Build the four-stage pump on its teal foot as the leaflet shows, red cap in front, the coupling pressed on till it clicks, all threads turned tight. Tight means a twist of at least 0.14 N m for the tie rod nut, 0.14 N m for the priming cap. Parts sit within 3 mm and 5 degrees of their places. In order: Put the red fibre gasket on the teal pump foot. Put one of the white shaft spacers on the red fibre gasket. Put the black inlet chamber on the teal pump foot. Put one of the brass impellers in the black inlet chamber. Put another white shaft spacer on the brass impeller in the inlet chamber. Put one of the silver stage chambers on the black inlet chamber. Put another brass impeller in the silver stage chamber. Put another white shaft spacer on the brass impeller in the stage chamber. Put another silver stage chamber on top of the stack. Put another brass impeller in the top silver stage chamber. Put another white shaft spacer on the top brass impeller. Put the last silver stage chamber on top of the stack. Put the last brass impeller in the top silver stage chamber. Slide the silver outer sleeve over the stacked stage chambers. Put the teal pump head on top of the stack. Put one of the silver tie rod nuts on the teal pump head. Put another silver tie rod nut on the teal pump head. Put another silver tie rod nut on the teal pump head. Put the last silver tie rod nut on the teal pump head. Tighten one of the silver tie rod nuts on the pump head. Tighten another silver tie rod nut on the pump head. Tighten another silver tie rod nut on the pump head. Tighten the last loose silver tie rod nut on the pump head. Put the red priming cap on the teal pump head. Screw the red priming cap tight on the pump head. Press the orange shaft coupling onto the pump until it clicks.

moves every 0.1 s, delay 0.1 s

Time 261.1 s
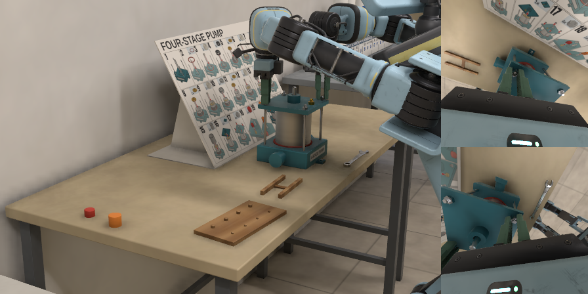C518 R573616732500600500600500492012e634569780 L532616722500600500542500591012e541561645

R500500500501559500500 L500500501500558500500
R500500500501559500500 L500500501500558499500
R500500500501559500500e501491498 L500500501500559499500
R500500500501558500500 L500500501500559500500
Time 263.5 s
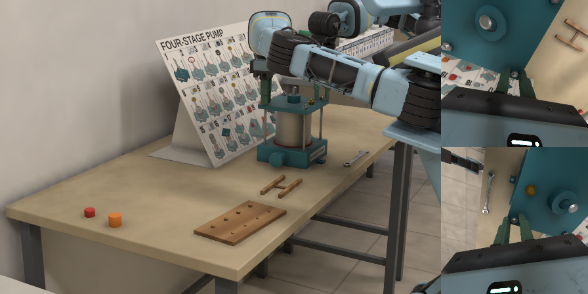C518 R573616732501600499401501487020e636557777 L532616722500600500478500403020e539568645

R500500500499444500500 L500500500501444500500
R500500500499443500500 L500500500500443500500
R500501500499442500500e498509502 L500500500500441500500
R500500500499441500500 L500500500500441501500
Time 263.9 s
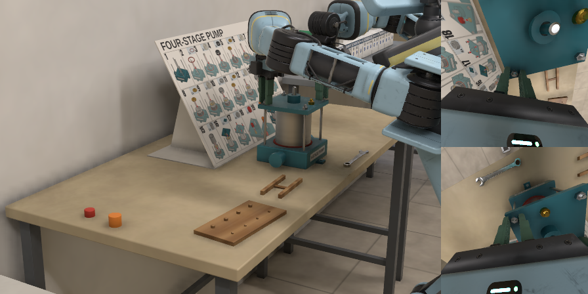C518 R573616732500600500446500416020e635561778 L532616722500600500560500420020e539567645

R500499500499441500500 L500500500500441500500e502493499
R500500500500442500500 L500500500500442500500
R500501500499442500500e499506501 L500499500500442500500
R500501500499441500500 L500500500500441500500
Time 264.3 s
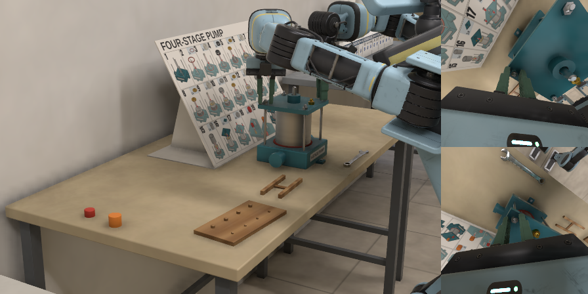C518 R573616732501600500521499402020e635565779 L532616722500600500599500486020e540564645

R500499500499441500500 L500500500500441501500
R500499500499441500500e499505501 L500499500500442501500e503491499
R500501500499442500500 L500500500500442500500
R500500500499442500500 L500500500500441500500
